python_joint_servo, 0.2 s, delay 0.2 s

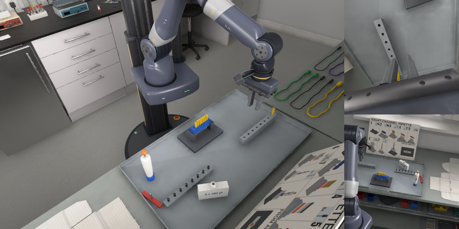R joints -23 39 76 0 65 -82, 517 194 114, 0 0 -100, -97 -26 0, 20. Torso joints 429. Base. Camera 990 -292 669, -69 25 -68, 41 91 -8
arm.servo_j([-0.400, 0.677, 1.330, -0.001, 1.138, -1.429])
arm.gripper.move(0.020)
torso.move(0.429)
base.move(0.000, 0.000, 0.000)

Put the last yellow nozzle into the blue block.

arm.servo_j([-0.512, 0.798, 1.162, 0.004, 1.182, -1.320])
